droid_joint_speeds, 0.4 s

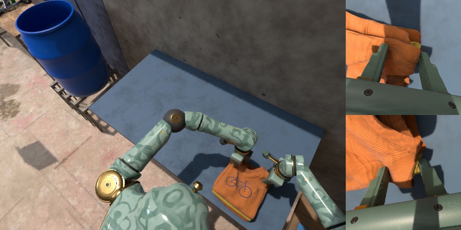R joints 100 43 -97 96 -114 93 -66, 527 -196 99, -1 12 -99, 100 2 -1, 46. L joints 109 0 -111 73 130 -81 3, 522 -51 100, 0 -9 -100, 100 2 -1, 46. Torso joints 269. Base. Camera 134 -40 1020, 37 37 -85, 61 -79 -8

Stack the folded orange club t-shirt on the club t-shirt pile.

[-0.01, -0.16, 0.00, -0.37, 0.06, 0.00, -0.21, 0.45, -0.11, -0.11, 0.06, -0.45, 0.08, -0.16, -0.25, 0.45, 0.000, 0.000, 0.000, 0.000]
